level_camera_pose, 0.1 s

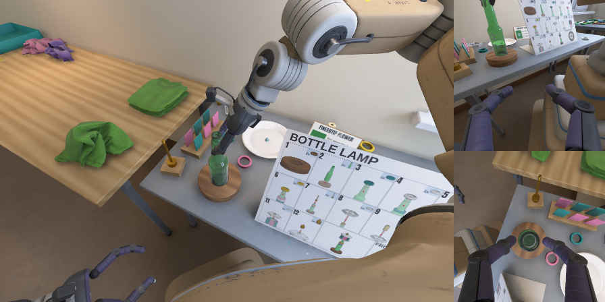R -22 349 311, -46 88 10, 20 0 98, 44, tips 0 -30 146, 0 30 146. L -196 493 51, 80 34 49, 52 0 -86, 55, tips 0 36 146, 0 -36 147. Base. Head -21 51. Camera 570, 0 78 63, 100 0 0
R495587328454588510520500598044t500500500i500500500 L451623263580534549552500414055t500500500i500500500 B500500500 E500500

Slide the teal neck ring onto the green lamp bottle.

R499582327455589511521499598067t500483500i500517501
